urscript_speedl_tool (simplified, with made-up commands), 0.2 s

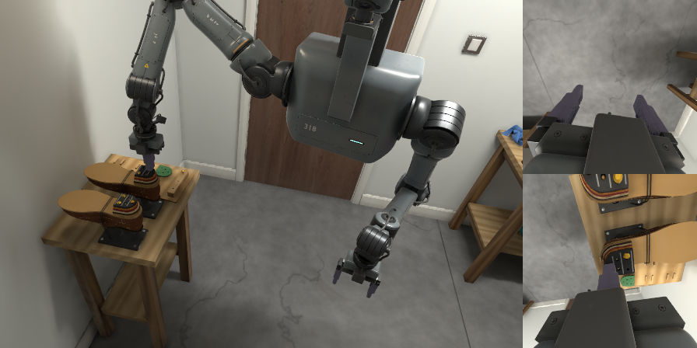R -298 794 924, 0 100 0, -98 0 18, 0. L 363 936 601, 0 100 0, -92 0 39, 94. Base. Camera 1014, 6 65 76, 100 -9 0

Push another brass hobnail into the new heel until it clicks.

right: speedl(in_tool([-0.004, 0.000, 0.036, 0.00, 0.00, 0.00]), a=5)
right: rq_move(255)
left: speedl(in_tool([0.000, 0.000, 0.000, 0.00, 0.00, 0.00]), a=5)
left: rq_move(0)
set_base([0.000, 0.000, 0.00])
